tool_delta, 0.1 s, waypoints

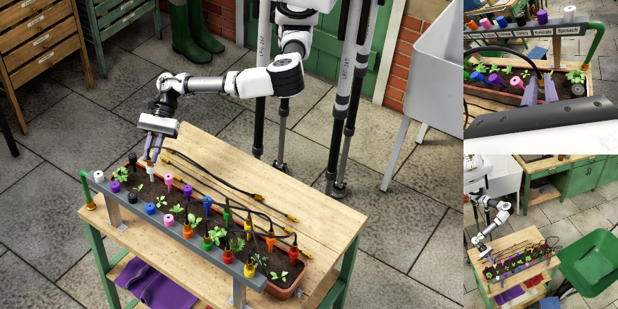R -245 1209 1160, -24 51 -83, -96 0 28, 14. Base. Camera 2199, -1 72 70, 100 1 0

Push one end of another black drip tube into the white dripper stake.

R487500510500497501486 B501501499
